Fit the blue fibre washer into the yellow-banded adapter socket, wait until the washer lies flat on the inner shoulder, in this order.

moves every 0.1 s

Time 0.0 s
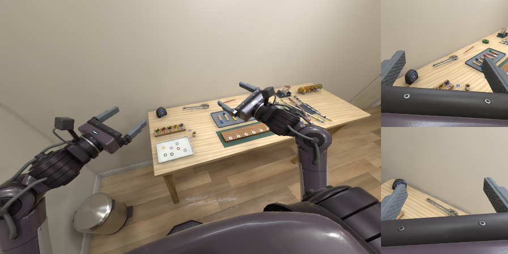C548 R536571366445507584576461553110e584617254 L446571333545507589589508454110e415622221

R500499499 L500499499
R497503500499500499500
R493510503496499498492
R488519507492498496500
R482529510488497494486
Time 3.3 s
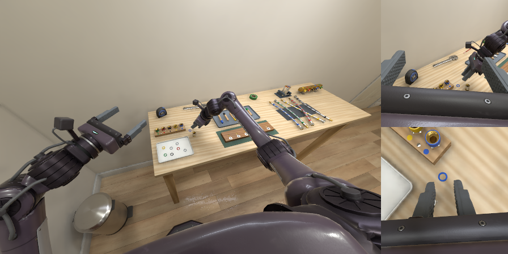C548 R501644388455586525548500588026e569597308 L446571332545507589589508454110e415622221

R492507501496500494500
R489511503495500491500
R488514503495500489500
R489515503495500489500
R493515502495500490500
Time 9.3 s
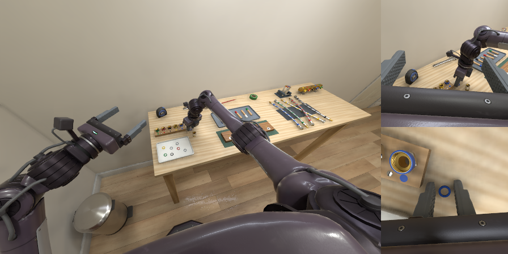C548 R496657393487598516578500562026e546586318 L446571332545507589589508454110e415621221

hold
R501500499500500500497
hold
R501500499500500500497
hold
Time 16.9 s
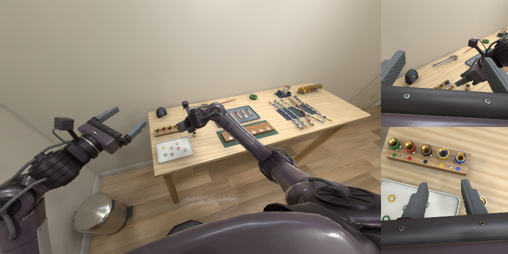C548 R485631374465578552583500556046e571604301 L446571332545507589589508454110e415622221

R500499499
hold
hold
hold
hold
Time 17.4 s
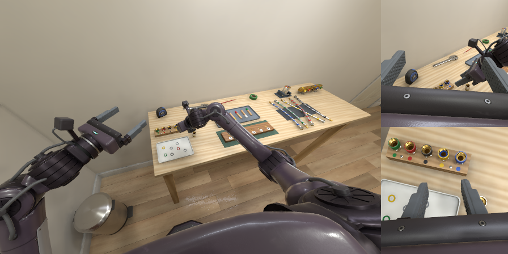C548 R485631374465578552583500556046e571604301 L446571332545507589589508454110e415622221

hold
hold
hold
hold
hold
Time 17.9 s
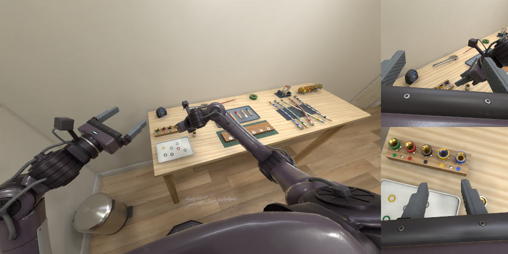C548 R485631374465578552583500556046e571604301 L446571332545507589589508454110e415622221

hold
hold
hold
hold
hold
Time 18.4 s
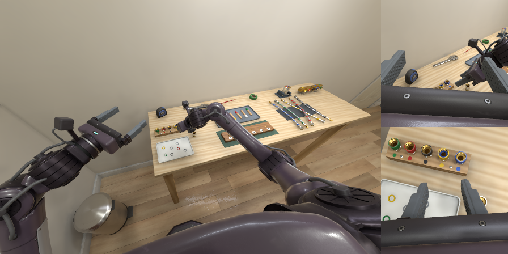C548 R485631374465578552583500556046e571604301 L446571332545507589589508454110e415622221

hold
hold
hold
hold
hold
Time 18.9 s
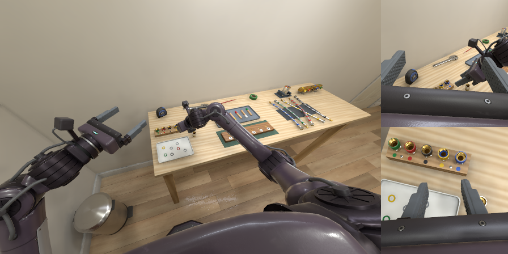C548 R485631374465578552583500556046e571604301 L446571332545507589589508454110e415622221

hold
hold
hold
hold
hold
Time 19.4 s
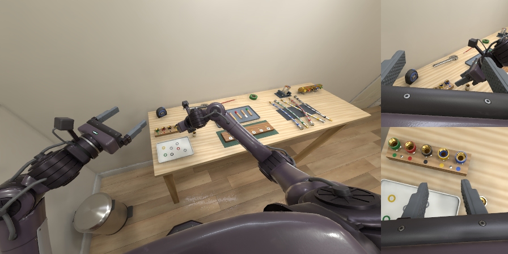C548 R485631374465578552583500556046e571604301 L446571332545507589589508454110e415622221

done
